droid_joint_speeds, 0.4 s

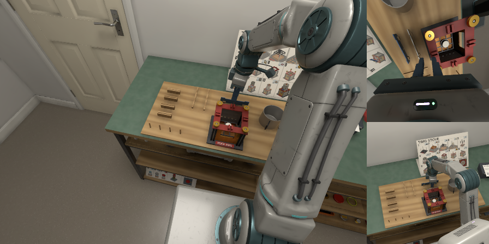R joints 3 26 12 103 -6 55 115, 541 56 174, -6 1 -100, -97 24 6, 20. Torso joints 528. Camera -5 164 710, 57 11 -81, 19 -98 0

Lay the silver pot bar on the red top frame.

[0.06, 0.43, -0.01, -0.30, -0.10, -0.09, -0.44, 0.82, 0.000]
